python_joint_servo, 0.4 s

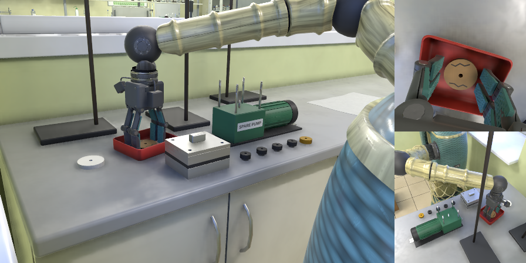R joints 120 29 64 97 -65 -77 48, 757 -49 24, 1 1 -100, 20 -98 -1, 67. Torso joints 446. Camera 33 302 320, 77 -54 -32, -57 -82 2
arm.servo_j([2.103, 0.498, 1.122, 1.690, -1.129, -1.347, 0.834])
arm.gripper.move(0.067)
torso.move(0.446)

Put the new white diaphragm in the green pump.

arm.servo_j([2.128, 0.493, 1.137, 1.673, -1.103, -1.379, 0.825])
torso.move(0.445)
